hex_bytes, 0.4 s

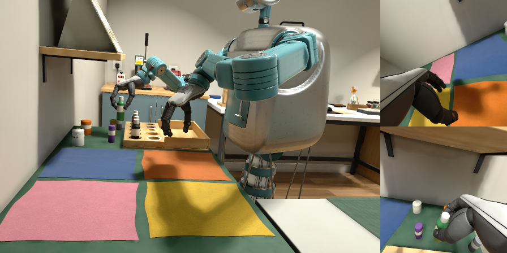R -255 199 1122, -6 87 -49, -99 -1 12, 22, tips 15 28 125, 22 64 125, 4 67 126. L -20 202 819, 0 100 0, 67 0 74, 60, tips 15 -10 124, 21 -85 125, 4 -84 125. Base. Camera 1131, 2 22 97, 100 -9 0

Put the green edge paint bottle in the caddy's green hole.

49D8825C2800800800EB9800800800800800800800800800800800800800800800607800800800800800800800800800800800800
